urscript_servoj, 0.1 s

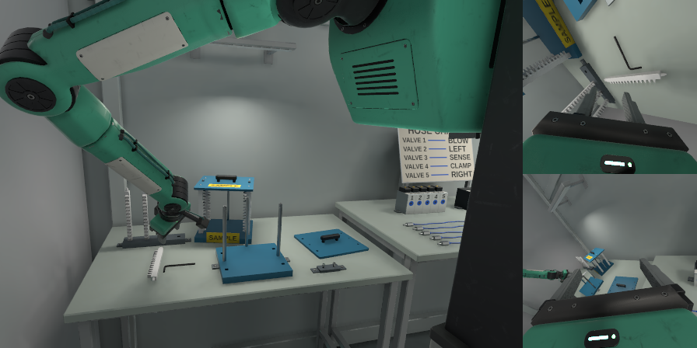R joints -32 20 54 123 -69 70 -44, 354 -468 441, 82 56 -16, 49 -81 -32, 110. L joints 52 59 -104 96 -1 -36 -39, 562 380 124, 65 0 -76, -51 73 -45, 48. Torso joints 894. Base. Camera -314 464 499, 90 -38 -22, -38 -92 3
servoj([-0.5546, 0.3456, 0.9458, 2.1427, -1.2105, 1.2179, -0.7671]) # right
rq_move(0) # right
servoj([0.9125, 1.0318, -1.8108, 1.6805, -0.0157, -0.6332, -0.6862]) # left
rq_move(143) # left
set_torso([0.894])
set_base([0.000, 0.000, 0.0000])

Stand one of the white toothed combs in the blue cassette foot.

servoj([0.8739, 1.0457, -1.8180, 1.6613, -0.1764, -0.6055, -0.7189]) # left
